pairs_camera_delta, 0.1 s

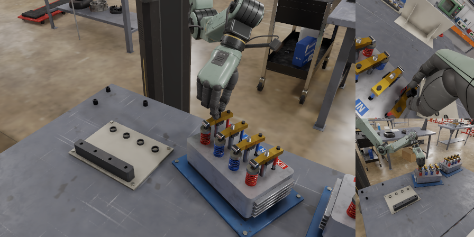R 109 -23 857, 0 81 58, -66 44 -61, 10, tips 16 35 149, 25 74 150, 8 54 85, -14 50 75. Base. Camera 703, -1 -79 -61

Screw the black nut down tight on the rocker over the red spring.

position x=+0 y=+0 z=+0 grip=-10 thumb thumb_x=-13 thumb_y=+8 thumb_z=+0 index index_x=+11 index_y=-7 index_z=+0 middle middle_x=+0 middle_y=+0 middle_z=+0 ring ring_x=+0 ring_y=+0 ring_z=-1 | base forward=+0 left=+0 turn_left=+0.0
